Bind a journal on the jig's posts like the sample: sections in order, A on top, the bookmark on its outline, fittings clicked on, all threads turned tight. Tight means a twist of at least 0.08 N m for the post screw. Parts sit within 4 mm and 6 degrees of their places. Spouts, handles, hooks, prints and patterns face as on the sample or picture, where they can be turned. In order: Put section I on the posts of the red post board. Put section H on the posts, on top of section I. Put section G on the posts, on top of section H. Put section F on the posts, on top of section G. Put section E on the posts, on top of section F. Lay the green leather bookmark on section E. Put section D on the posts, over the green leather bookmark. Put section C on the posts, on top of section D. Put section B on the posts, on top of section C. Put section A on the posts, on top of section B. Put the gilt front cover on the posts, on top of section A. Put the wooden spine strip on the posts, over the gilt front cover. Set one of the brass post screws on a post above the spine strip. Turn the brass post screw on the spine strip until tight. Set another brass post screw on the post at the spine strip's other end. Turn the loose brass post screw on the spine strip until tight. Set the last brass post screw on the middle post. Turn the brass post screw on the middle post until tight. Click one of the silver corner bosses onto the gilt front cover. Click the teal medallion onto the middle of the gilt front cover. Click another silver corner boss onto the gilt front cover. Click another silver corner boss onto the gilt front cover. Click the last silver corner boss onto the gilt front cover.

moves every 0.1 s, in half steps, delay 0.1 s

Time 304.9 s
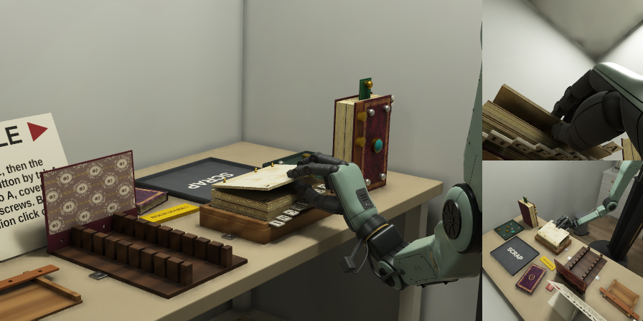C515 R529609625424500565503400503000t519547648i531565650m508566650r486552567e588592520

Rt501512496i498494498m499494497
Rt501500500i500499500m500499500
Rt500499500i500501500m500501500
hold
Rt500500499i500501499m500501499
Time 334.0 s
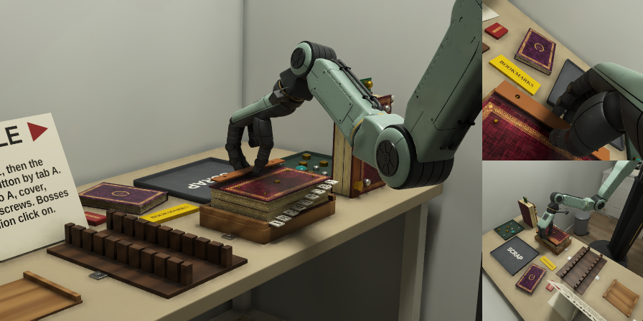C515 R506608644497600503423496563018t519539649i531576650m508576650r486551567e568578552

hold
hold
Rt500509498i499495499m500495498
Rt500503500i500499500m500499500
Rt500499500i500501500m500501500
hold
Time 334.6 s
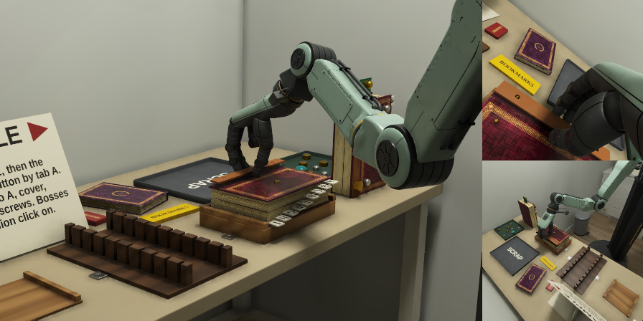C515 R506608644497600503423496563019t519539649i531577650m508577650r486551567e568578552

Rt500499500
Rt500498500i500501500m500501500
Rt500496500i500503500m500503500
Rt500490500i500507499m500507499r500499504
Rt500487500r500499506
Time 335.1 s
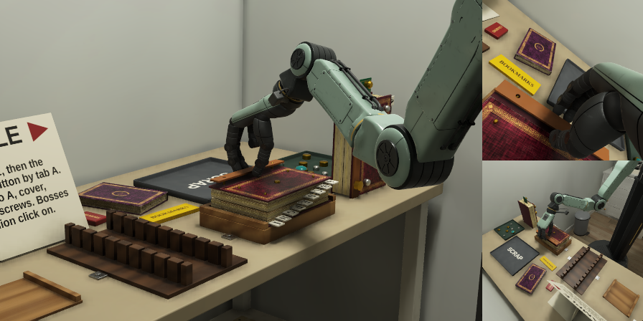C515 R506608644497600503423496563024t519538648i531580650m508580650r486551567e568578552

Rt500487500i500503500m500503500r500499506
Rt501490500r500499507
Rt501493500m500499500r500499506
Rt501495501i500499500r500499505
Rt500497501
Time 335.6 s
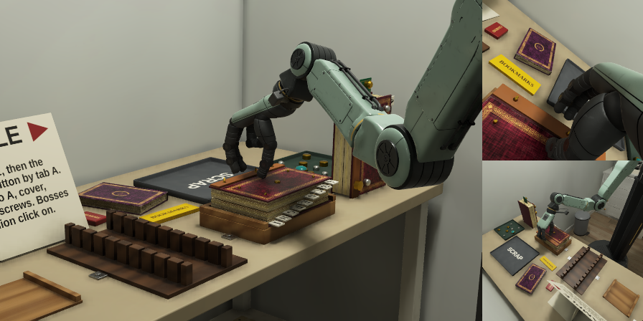C515 R506608644497600503423496563040t520525648i531584650m508584650r487549578e568578552

R500500500t500498501
R502488499t500499501
R502472499t500500501
R500462500t500504500
R500468500t500505500
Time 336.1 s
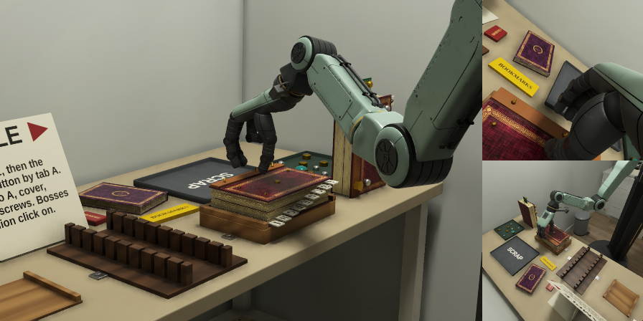C515 R506603644497600503423496563040t520525649i531584650m508584650r487549579e568577553

R500482500
hold
R500500500
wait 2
Rt500495501i499507502m499494497
Rt499482502i496521503m498480483
Rt500468501i494529501m499472463
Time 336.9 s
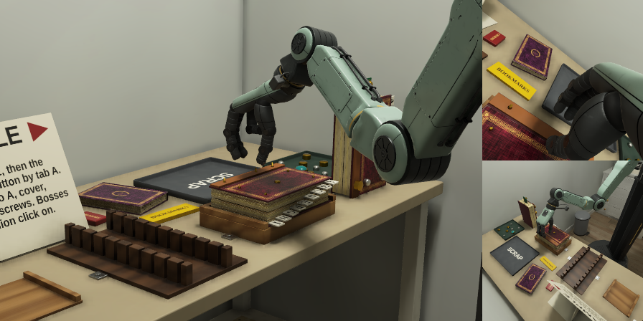C515 R506601644497600503423496563037t520528649i531585651m508583649r487549579e567576554

Rt500465498i494528498m500477451
Rt500476496i493521495m502489460
Rt500488497i494512496m501496482
Rm501499493
Rm500500496
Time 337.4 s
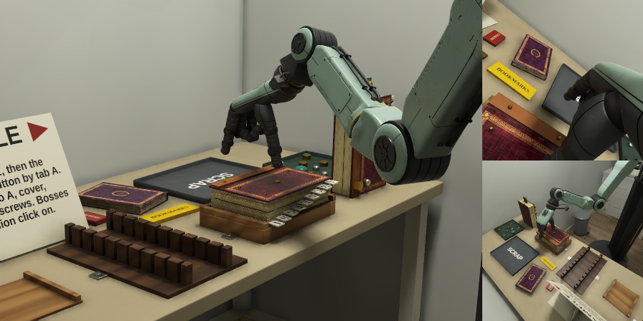C515 R506601644497600503423496563079t519488648i521621650m508552593r487549579e567576554

hold
Rt500502501i500499500
R500498500t500506501i500495500
R500496500t500509501i500493500
Rt500511501i500494499
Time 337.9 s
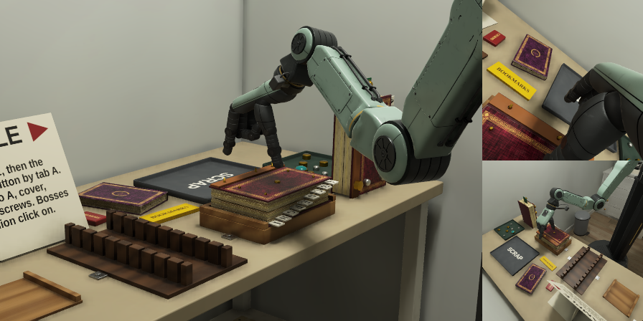C515 R506601644497600503423496563076t519488648i520615651m508552589r487549579e567576554

Rt500509500
Rt500506499i500495499
Rt500505499i500493500
Rt500507500i500491496
Rt500509500i500490490 B501500501
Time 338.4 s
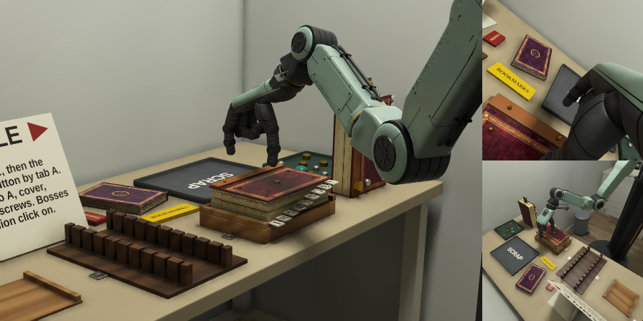C515 R506601644497600503423496563056t520503649i520604650m508552589r487549579e567576554

Rt500510495i501490485 B508500501
R501500502t500510488i502491484 B519500500
Rt501510484i502491490 B531500500
Rt502508485i502491496 B541500500
Rt502508490i501494499 B549500500
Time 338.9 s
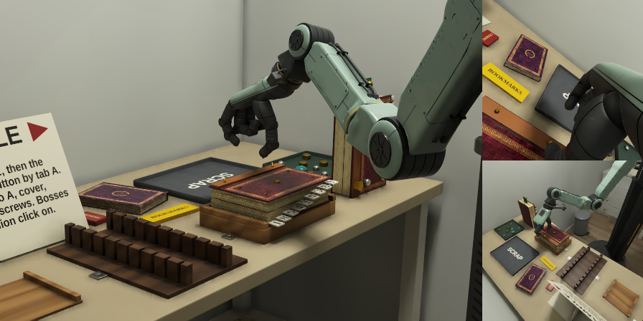C515 R505600651497600503423495563033t520518638i522588631m508552589r487549579e566576562

Rt501509496i501495500 B553500500
Rt500506500i500499500 B555500500
Rt499499501i500497499m500500499r500500499 B555500500
Rt500495499i500499500m500500501r500500501 B552500500
Rt501499499 B546500500
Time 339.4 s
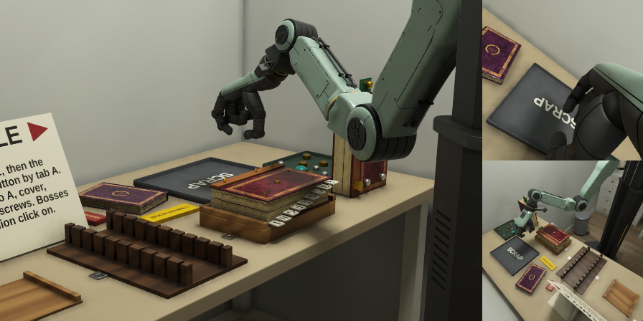C515 R499601683497600503423496563021t521527630i523581630m508552589r487549579e559576596

Rt501505499m500500501r500500501 B537500500
Rt500505500 B527500500
Rt500505500 B516500500
Rt500501499i500498499m500500499r500500499
Rt500499500i500499500
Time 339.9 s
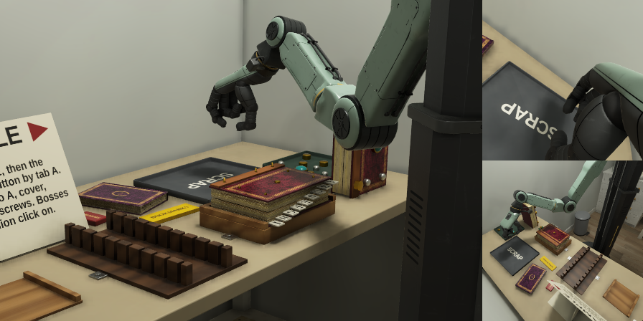C515 R496601699497600503423496563017t522530629i523581631m508552590r487549580e557576609

Rt500500499
Rt500502499i500498499m500500499
Rt500500501i500501500m500500501r500500501
Rt500501501m500500501
hold
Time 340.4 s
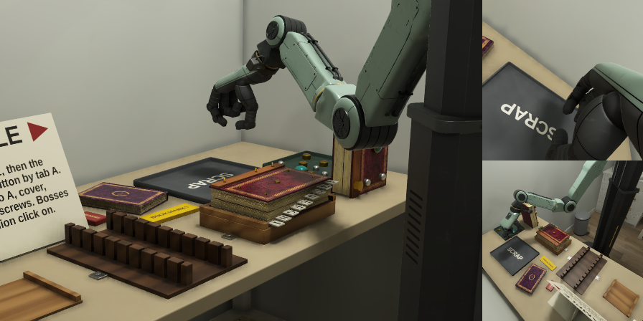C515 R496601698497600503423496563016t522531628i523579630m508552589r487549580e557576608

hold
R514504507500510500500
R527510516500522500500
R541514526498534501500
R554516533498544501500
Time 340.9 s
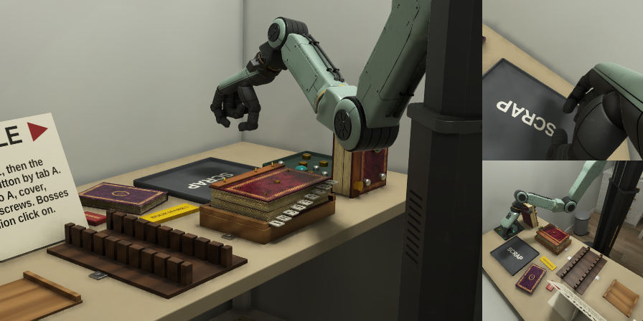C515 R499602700497600503428496569016t522532629i523581630m508552590r487549580e558577607

R561518535499550498500
R561520537499552498500
R562522539500554500500
R565522539500554500500
R565522539499552498500
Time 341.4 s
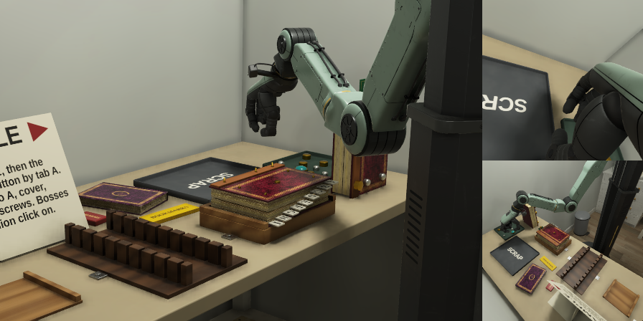C515 R517608710497600502472497596016t522532629i523581630m508552590r487549580e561579606

R562520539500552497500
R562520539500554497500
R564520538499554498500
R565520539499554498500
R565522539499554498500
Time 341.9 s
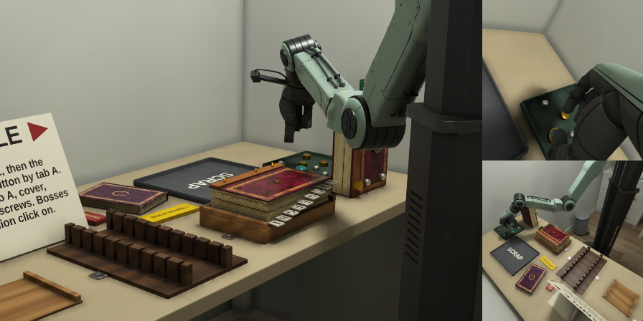C515 R532613720499600501517499599016t522532629i523581630m508552590r487549580e561576610

R562520539499552498500
R562520539499552498500
R561520537500552497500
R557518533500548497500
R543514526499536498500
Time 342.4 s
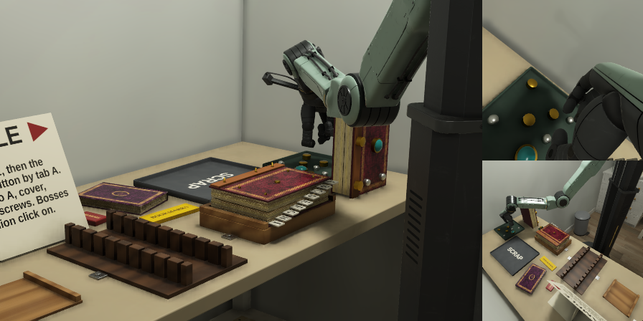C515 R552619731500600500566500575016t522532629i523581630m508552590r487549580e560564625

R530508519500524500500
R515502508500514500500
R504500502
hold
hold
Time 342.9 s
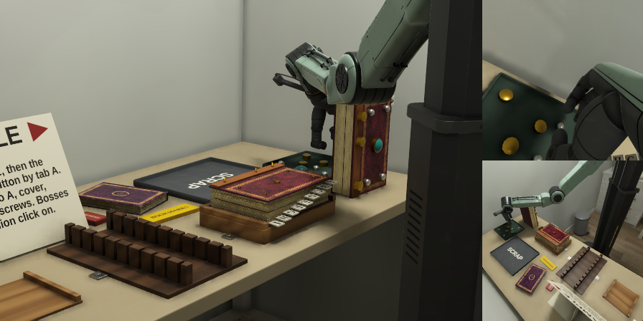C515 R557621735499600500577501563016t522532629i523581630m508552590r487549580e560559630

R495512504502498499500
R489526509
R486538512
R488540513500498500500
R494534508
